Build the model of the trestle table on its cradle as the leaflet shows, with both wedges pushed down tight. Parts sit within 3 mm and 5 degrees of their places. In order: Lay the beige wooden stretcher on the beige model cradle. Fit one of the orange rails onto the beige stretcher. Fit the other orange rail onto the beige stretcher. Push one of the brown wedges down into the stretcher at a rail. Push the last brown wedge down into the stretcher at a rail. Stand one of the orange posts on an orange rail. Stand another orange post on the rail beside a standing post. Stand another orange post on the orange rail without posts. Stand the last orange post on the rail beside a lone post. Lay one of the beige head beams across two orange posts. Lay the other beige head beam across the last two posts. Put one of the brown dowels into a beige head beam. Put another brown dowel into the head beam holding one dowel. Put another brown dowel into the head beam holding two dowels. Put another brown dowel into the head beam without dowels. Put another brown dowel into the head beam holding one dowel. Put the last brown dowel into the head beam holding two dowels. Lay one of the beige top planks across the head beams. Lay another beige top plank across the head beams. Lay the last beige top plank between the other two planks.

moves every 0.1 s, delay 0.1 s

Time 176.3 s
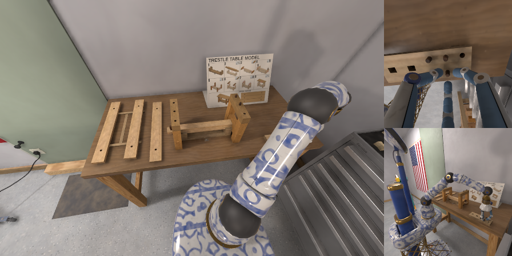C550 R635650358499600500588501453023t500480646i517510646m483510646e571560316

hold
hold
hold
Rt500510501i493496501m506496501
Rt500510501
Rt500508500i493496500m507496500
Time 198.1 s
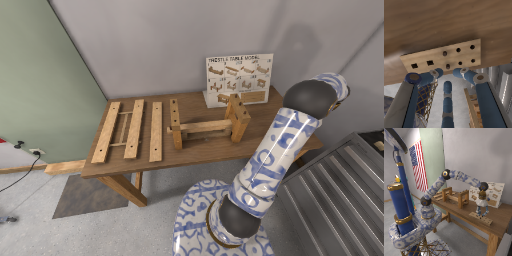C550 R627643356499600499583500444023t500481647i517510647m483509646e563553314

R499504501
hold
hold
hold
R500505500
R499510500
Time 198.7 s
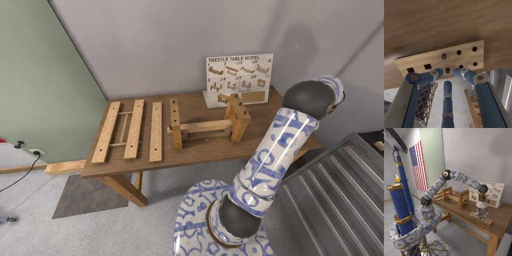C550 R627647356500600500583500444023t500481647i517510647m483509646e564554314

R499511500
R499509500
hold
hold
hold
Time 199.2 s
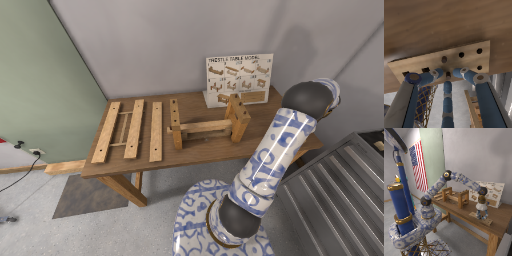C550 R626652356500600500583500444023t500481647i517510647m483509646e564555316

R501500500t500510500i493496501m507497501
hold
R500500500i492495499m507496500
hold
Rt500502499m503498499
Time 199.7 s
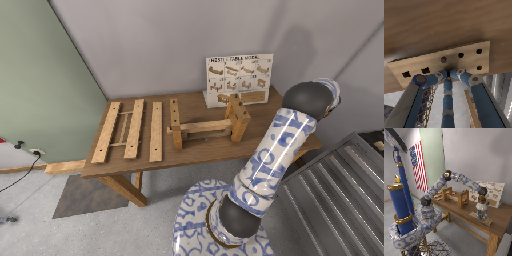C550 R626652356500600500583500444007t500489647i511506648m489506647e565555316

Ri495497498m505498499
Rt500503498i493496497m507497498
Rt500504498i492495496m508496497
Rt500505497i491495495m509496495
Ri490495494m509496494
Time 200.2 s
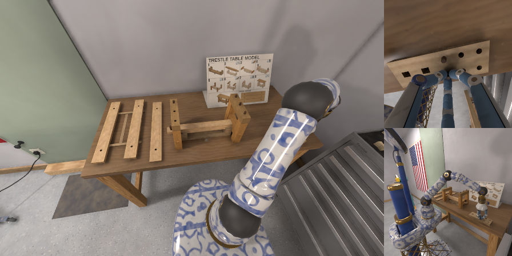C550 R626652356500600500583500444006t500489647i510505647m490505648e564555316

Rt500506497i489494493
hold
R500498500
R500491500
R499483500
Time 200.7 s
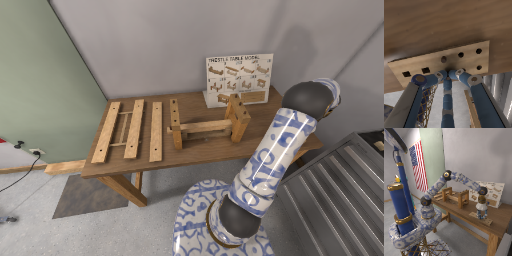C550 R626651356500600500583500444005t500489646i509505647m490505647e564555315

R492474501
R485465501
R477455500
R472448501
R467446503500499500500
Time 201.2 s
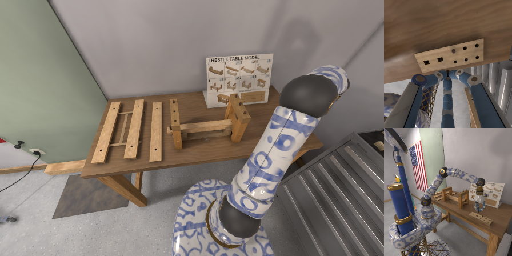C550 R618632357500600500583500444005t500489646i509505647m490505647e557548310

R464448505499497500500
R458454509499493501500
R452461514499489501500
R448467517499486501500
R446471519500485501500
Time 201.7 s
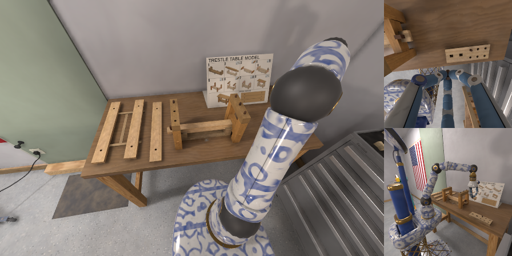C550 R596606361501600500589499455005t500489646i509505647m490505647e544538300

R445472520500484501500
R445473519499484500500
R445475518500485501500
R446478516500485501500
R448482513500484501500
